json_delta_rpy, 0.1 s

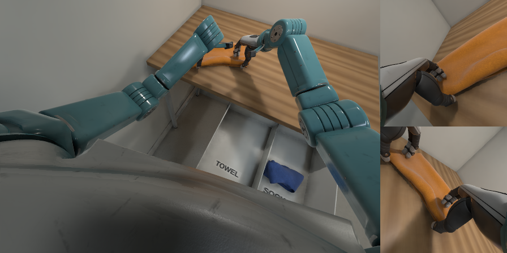R 704 -46 876, 10 7 -99, 82 56 12, 55, tips 15 12 124, 21 82 125, 4 82 125. L 644 146 877, 10 8 -99, -80 -59 -13, 54, tips 15 -12 125, 21 -81 125, 4 -82 125. Base. Camera 147 18 1284, 39 12 -91, 30 -96 0

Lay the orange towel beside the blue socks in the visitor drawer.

{"right": {"position": {"x": 0.6, "y": -0.2, "z": -2.9}}, "left": {"position": {"x": -0.7, "y": -0.6, "z": -3.6}}}
